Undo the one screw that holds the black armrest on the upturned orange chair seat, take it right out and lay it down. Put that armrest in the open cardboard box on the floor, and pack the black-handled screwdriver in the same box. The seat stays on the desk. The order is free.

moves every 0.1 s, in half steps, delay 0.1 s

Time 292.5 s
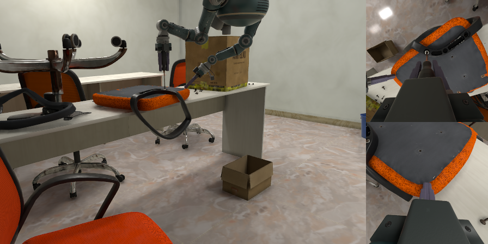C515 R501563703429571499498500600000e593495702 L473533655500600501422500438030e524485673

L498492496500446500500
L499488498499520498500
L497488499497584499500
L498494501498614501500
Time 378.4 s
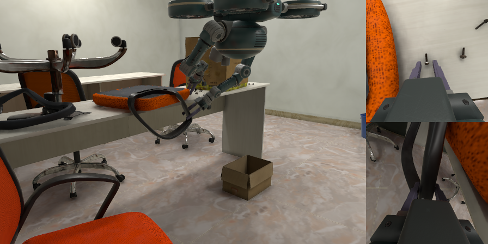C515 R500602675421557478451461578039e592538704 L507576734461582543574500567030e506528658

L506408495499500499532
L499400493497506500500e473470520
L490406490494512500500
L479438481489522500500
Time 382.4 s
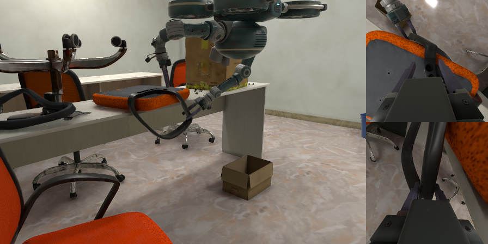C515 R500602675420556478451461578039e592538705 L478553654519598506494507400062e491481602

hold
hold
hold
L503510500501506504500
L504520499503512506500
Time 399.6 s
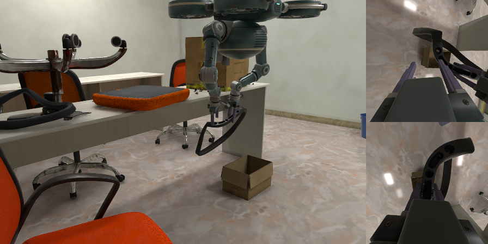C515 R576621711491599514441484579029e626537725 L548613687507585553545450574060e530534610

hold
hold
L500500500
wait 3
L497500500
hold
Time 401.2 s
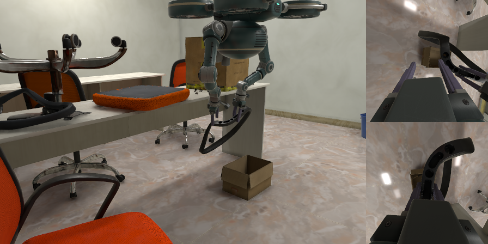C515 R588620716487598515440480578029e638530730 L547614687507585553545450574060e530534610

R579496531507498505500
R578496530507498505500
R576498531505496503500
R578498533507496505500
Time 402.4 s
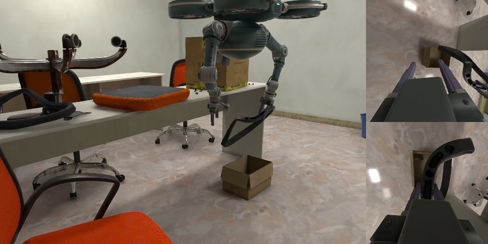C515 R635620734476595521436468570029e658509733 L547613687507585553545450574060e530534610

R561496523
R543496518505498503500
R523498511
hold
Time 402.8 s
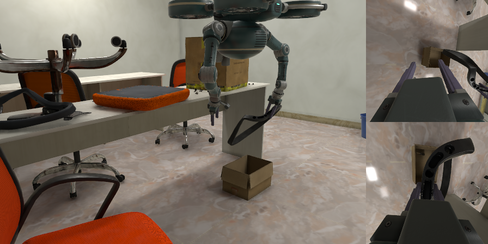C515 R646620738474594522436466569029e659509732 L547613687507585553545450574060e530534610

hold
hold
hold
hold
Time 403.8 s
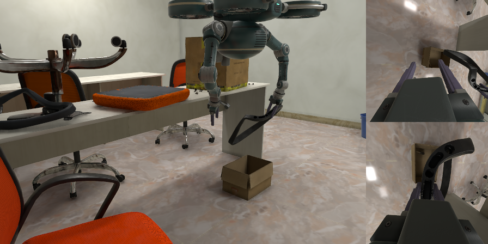C515 R646620738475594522436466569029e659508732 L547613687507585553545450574060e530534610

hold
R500500503 L501504501
R499510501e500514500 L501514501e500514500
R499524501e500528500 L501528501e500528500
R499538501e500542500 L500544500e500542500
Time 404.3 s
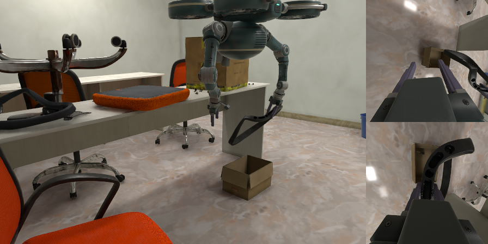C515 R646623738475594522436466569029e659511733 L547616687507585553545450574060e530537610

R501550501e497552494 L500554500e503546503
R500552500e499554493 L501554501e503548503
R499548501e500552494 L500552500e501548501
R499542501e503546497 L500546500e500546500
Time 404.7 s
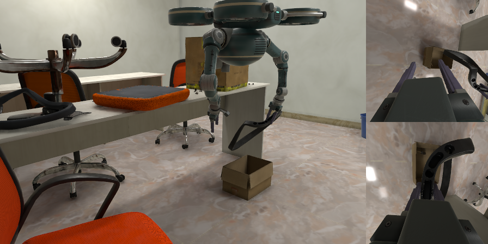C515 R646633738475594522436466569029e658522732 L547627687507585553545450574060e531546611

R500540503e501544499 L501544501e500546500
R499540501e501544499 L501544501e500546500
R499540501e501544499 L501544501e500546500
R499542501e500546497 L501546501e500546500
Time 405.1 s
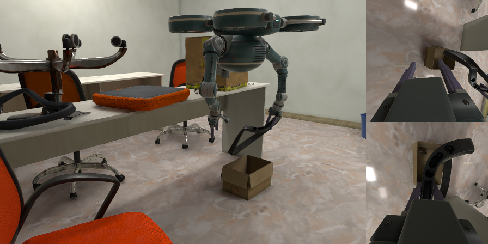C515 R646642738475594522436466569029e658531732 L547636687507585553545450574060e531555611

R501540501e501544499 L501544501e500544500
R500536503e503540500 L500540500e499542499
R500528503e505532503 L500530500e496540496
R499514501e505518503 L500518500e496526496
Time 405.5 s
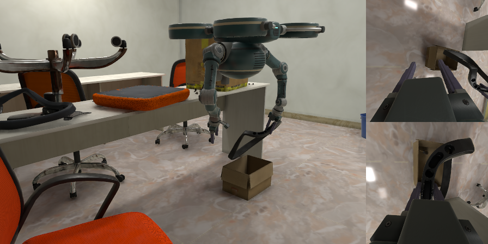C515 R647650738475594522436466569029e659539732 L547644687507585553545450574060e530564610

Le499512499
hold
hold
hold
R499498501
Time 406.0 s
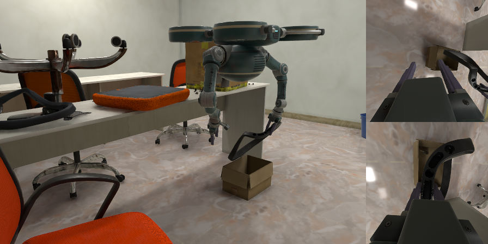C515 R646651738475594522436466569029e659540733 L547645687507585553545450574060e530565610

R499504501e500508497 L500508503e500508500
R500514503e501518499 L501518501e500518500
R500526503e501530499 L501528501e500530500
R500536503e501538499 L500538500e500538500
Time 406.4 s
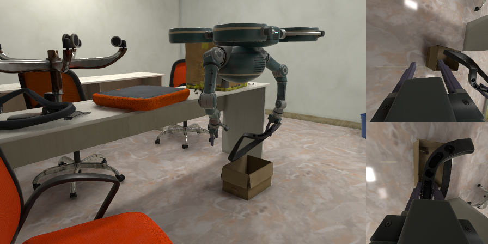C515 R646654738475594522436466569029e659543733 L547648687507585553545450574060e530568610

R499546501e499548496 L500550500e501546501
R499554501e499556493 L500558500e503550506
R499552501e499556493 L501556501e503550506
R499546501e502550496 L501550501e501548501
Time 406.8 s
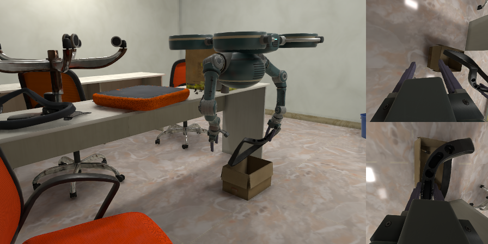C515 R646665738475594522436467569029e658553732 L547659687507585553545450574060e530578610

R499544501e500548497 L501548501e501548501
R501540501e501544499 L501544501e500546500
R500542503e501546499 L501546501e500546500
R500542503e501544499 L500546503e500546500
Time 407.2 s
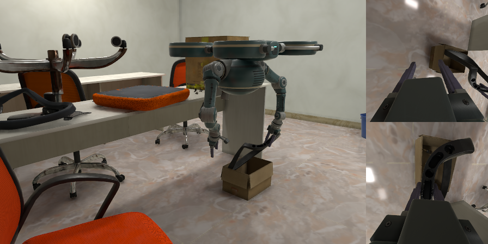C515 R647674738475594522436466569029e658563732 L547668687507585553545450574060e531587611

R499540501e501544499 L500544500e500546500
R499540501e501544499 L500544500e500544500
R499542501e502546496 L500546500e500544500
R499542501e501544499 L501544501e500546500
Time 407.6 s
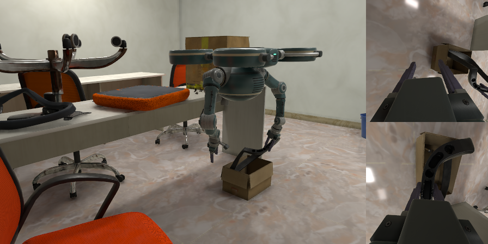C515 R646683738475594522436466569029e658572732 L547677687507585553545450574060e531596611

R501542501e501546499 L500546503e500546500
R500540503e501544499 L500546500e500546500
R499542501e502546496 L501548501e500546500
R499540501e501544499 L501544501e500544500
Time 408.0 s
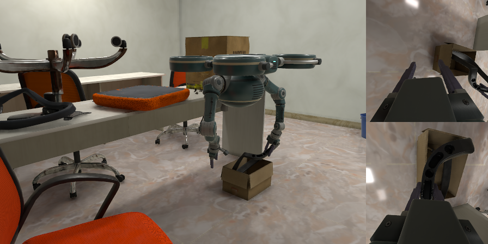C515 R646692738475594522436466569029e658581732 L547686687507585553545450574060e531605611

R501540501e501544499 L501542501e500544500
R500540503e501544499 L501542501e499544499
R500538503e503542500 L500542500e499544499
R499532501e504536502 L500538500e497544497
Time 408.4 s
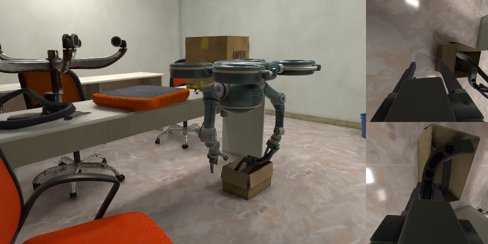C515 R647701738475594522436466569029e658590732 L547695687507585553545450574060e530614610

R499522501e505528503 L500526500e496536496
R499512501e504516502 L501516501e497522497
Le500506500
hold
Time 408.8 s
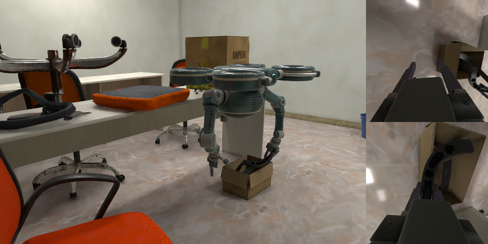C515 R646705738475594522436466569029e659593733 L547698687507585553545450574060e530619610

hold
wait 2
R500500503
R500504503
R500508503
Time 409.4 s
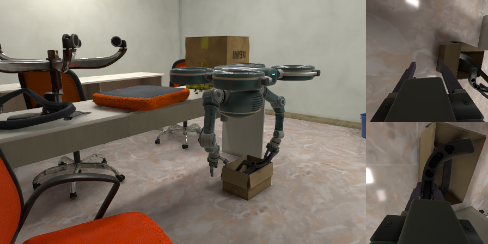C515 R646705738475594522436466569029e659594732 L547698687507585553545450574060e530619610

R499508501503502503500
R499508501
R500508503
R500510503504500504500
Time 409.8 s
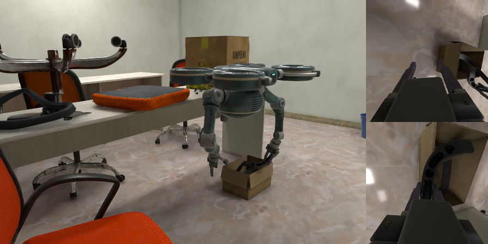C515 R646707738475594522436467570029e658596731 L547698687507585553545450574060e530619610

R501510501
R501508501
R500508503
R500508503504502504500
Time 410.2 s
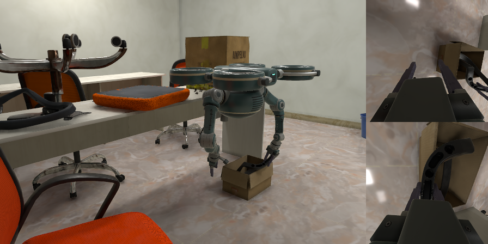C515 R647710738474594522437466570029e657599730 L547698687507585553545450574060e530619610

R500508503
R500510500
R500510500
R500510497501502504500
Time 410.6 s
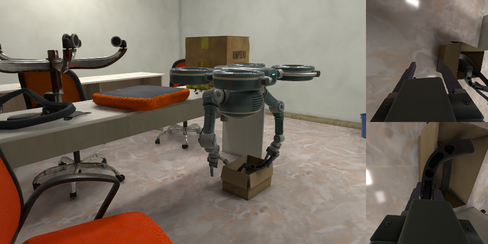C515 R647712739474593524437464569029e656602728 L547698687507585553545450574060e530619610

R502508496
R502510496498504504500
R502500496499502499500
R502498496499502499500
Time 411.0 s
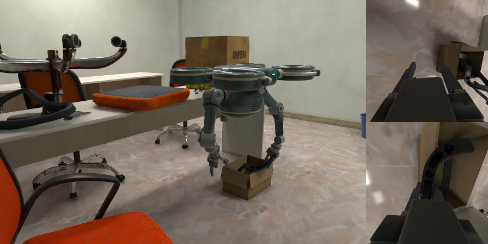C515 R647714739472593525438463569029e655603728 L548699688507585553545450574060e530619610

hold
hold
hold
R500498497
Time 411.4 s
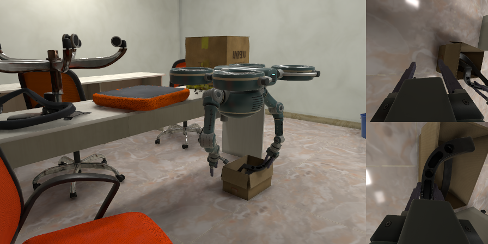C515 R647714739473593524437464569029e655603728 L547699687507585553545450574060e530619610

R497498497501504504540
R497498497500504506540
R497498497500504506540
R499498496500502503540
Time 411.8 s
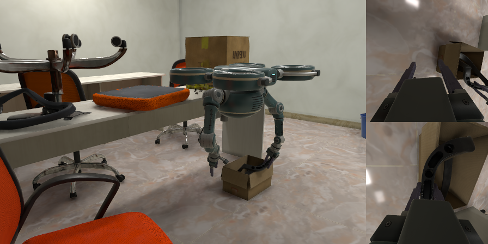C515 R647714739473593524437464569029e655603728 L548698687507585553545450574060e530619610

R499498496500502503540
R499498499500502503534
hold
hold
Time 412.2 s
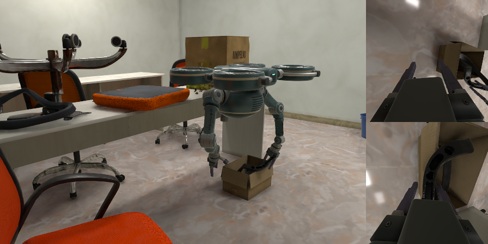C515 R647713738472593524439463570059e655603728 L548699687507585553545450574060e530619610

hold
hold
R503492497
R509474495
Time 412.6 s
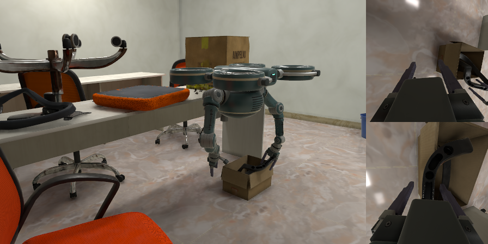C515 R647713738472593524439463570070e655602728 L547699687507585553545450574060e530619610

R518452487
R528430477
R536420468
R542422460
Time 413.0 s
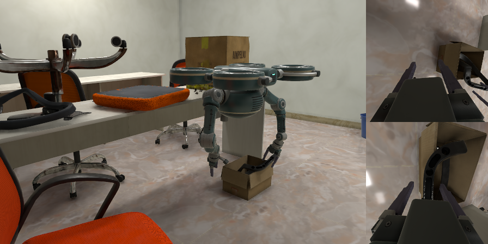C515 R651703735472593524439463570070e661591732 L547699687507585553545450574060e530619610

R539436460
R532452463
R521468476
R509486489
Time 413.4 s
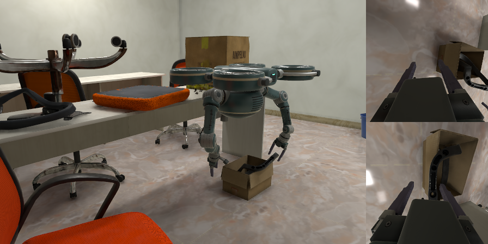C515 R658691728472593524439463570070e663584733 L548699687507585553545450574060e530619610

hold
hold
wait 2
R500502497
R500504497
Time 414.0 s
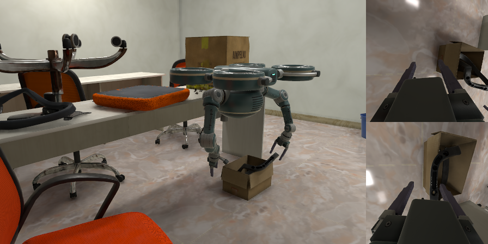C515 R659690727472593524439463570070e663584733 L548699687507585553545450574060e530619610

hold
hold
hold
hold
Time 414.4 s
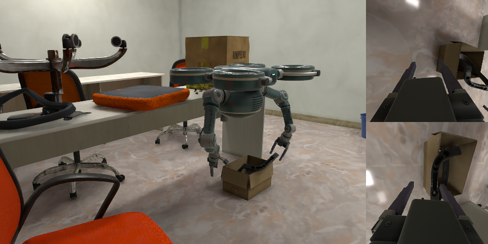C515 R659690727472593524439463570070e663585733 L547699687507585553545450574060e530619610

hold
hold
hold
hold
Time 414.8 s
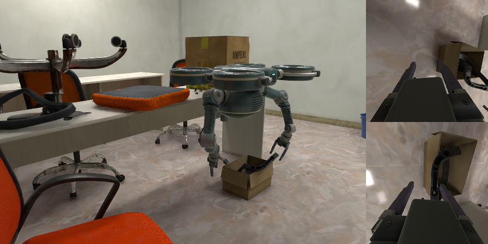C515 R659690727472593524439463570070e663585733 L547699687507585553545450574060e530619610

hold
hold
hold
hold
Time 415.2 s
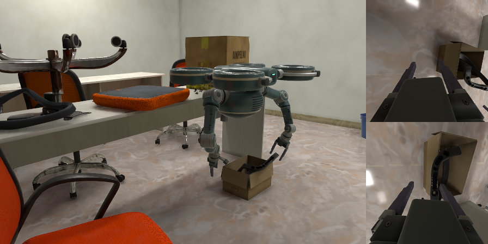C515 R659690727472593524439463570070e663585733 L547699687507585553545450574060e530619610

done
